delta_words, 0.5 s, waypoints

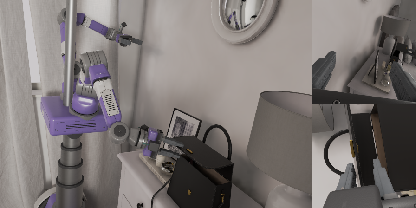R 137 430 903, 98 19 5, -18 98 -10, 33. L -115 140 1738, 78 11 -62, -63 4 -78, 94. Camera 1551, 4 28 96, 99 -13 0

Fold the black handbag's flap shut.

R left 11 down 77 near 7 tipaway 6 tipright 11 open 10 L right 0
